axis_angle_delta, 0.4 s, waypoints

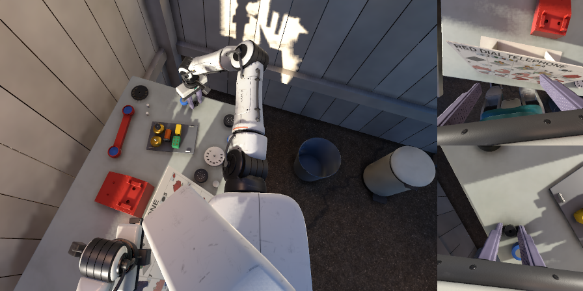R 238 -668 13, 0 -1 -100, 75 66 -1, 34. L 303 -33 318, 0 0 -100, 0 -100 0, 128. Base. Camera 103 -60 1058, 2 -36 -93, -100 -3 -1

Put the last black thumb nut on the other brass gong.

right position: 0.1 0.1 0.7; gripper: 0.0
left position: 0.0 0.1 0.0
base: 0.0 0.0 0.0
